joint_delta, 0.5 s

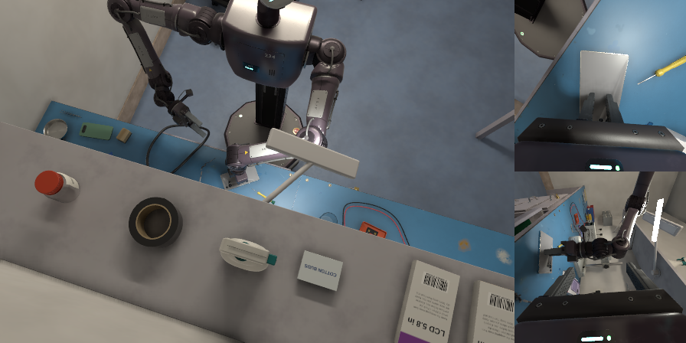R joints 18 93 -77 122 30 44 -35, 352 -184 228, 41 91 0, 0 0 100, 96. L joints 81 7 -114 80 -64 -5 -70, 443 -3 21, 0 0 -100, 81 59 0, 20. Torso joints 743. Base. Camera 808 186 1459, -27 -8 -96, -29 96 0

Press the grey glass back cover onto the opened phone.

R501500501500499500501500 L495498496494504498497499
